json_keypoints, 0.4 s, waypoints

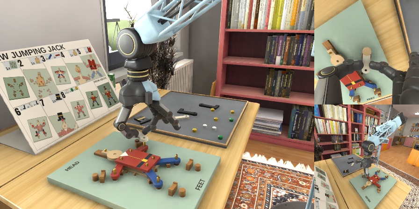R 795 -97 66, 0 -1 -100, -96 -28 1, 12, tips 0 -20 157, 30 117 163, 0 16 160, -30 117 163. Base. Camera 931 579 421, -25 -90 -35, -96 28 -1
{"arm": {"points": [795.4, -95.6, 185.7, 810.6, -92.0, 65.7, 779.5, -101.2, 65.8], "thumb": [0.0, -19.7, 157.5], "index": [30.3, 117.1, 163.4], "middle": [0.0, 16.0, 160.1], "ring": [-30.3, 117.1, 162.7]}, "base": [0.0, 0.0, 0.000]}

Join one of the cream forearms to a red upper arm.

{"arm": {"points": [794.8, -95.9, 178.3, 808.9, -92.7, 58.2, 779.9, -101.0, 58.4], "thumb": [0.0, -18.9, 157.0], "index": [30.3, 117.0, 163.5], "middle": [0.0, 14.6, 159.6], "ring": [-30.3, 117.2, 162.7]}, "base": [0.1, 0.0, 0.000]}
